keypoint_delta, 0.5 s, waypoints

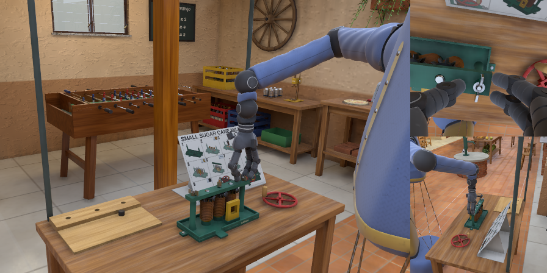R 164 520 1331, 0 100 0, 73 0 68, 38, tips 0 -31 177, 15 29 178, -15 29 178. Base. Camera 685, 1 27 96, 100 -3 0

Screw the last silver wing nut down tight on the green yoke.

R500499501508501507491501491t500507500i500493500m500495500 B500500500
